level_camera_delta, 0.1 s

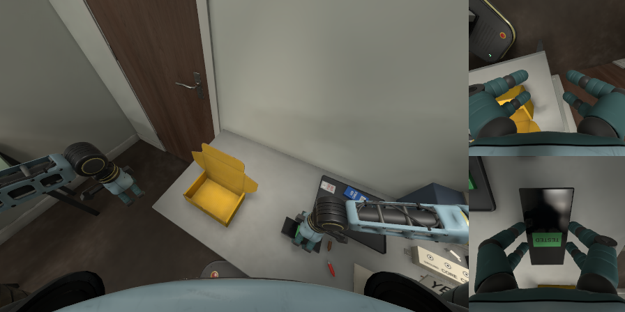R 246 620 128, 1 100 0, -49 1 -87, 61, tips 18 -38 131, 19 39 131, -19 39 131, -19 -38 131. L -364 528 248, 0 100 8, -71 -5 70, 49, tips 19 33 116, 19 -32 116, -19 -33 116, -19 33 116. Base. Head 0 52. Camera 1453, 0 79 62, 100 0 0

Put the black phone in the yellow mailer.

R406501476500501501486t500509499i500486498m500486498r500514498 L499500500500500500499t500502500i500499500m500500500r500501500 B500500500 E500500
